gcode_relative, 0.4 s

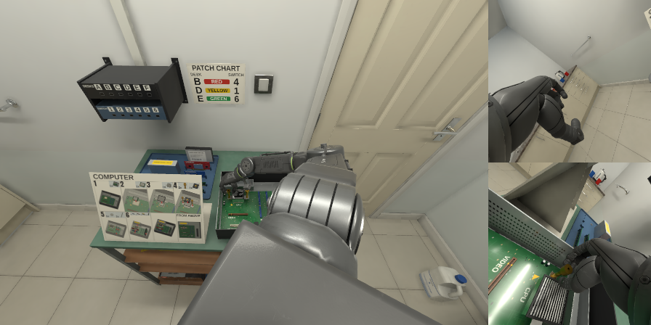R 397 -462 79, 1 2 -100, 93 37 1, 21, tips 12 22 104, 20 56 106, 5 56 105, -8 34 55, -18 32 49. L 531 300 378, 41 8 -91, -90 15 -40, 28, tips 13 -11 91, 13 -67 92, 5 -36 62, -8 -34 55, -18 -33 50. Base. Head -60 46. Camera 93 -71 774, 35 -61 -72, -87 -50 0

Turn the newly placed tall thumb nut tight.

T1 G91 G1 X0.2 Y0.7 Z0.8 A-0.2 B-0.2 C0.1 S16.5
T1 M100 (thumb) 0.0 3.5 -0.7
T1 M100 (index) -1.0 -4.3 -1.0
T1 M100 (middle) 0.0 -2.4 0.0
T1 M100 (little) -0.4 0.0 1.0
T2 G91 G1 X-0.4 Y0.2 Z0.1 A0.0 B0.0 C0.0 S28.5
